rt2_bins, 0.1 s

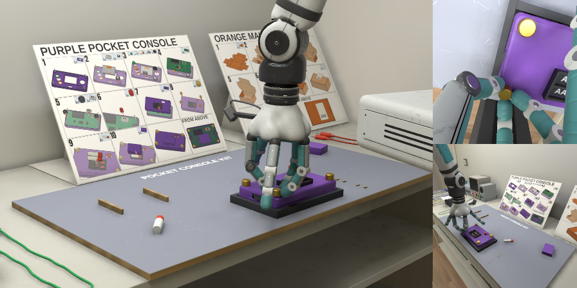R 331 240 60, 0 0 -100, -39 -92 0, 15, tips 0 -15 147, 102 -33 138, 9 13 147, -10 13 147, -102 -33 138. Base. Camera -617 859 424, 86 -45 -25, -46 -89 2

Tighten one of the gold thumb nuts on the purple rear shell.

0 129 128 128 128 128 168 223 128 125 128 128 128 128 129 130 128 127 130 128 129 129 129 128 128 128
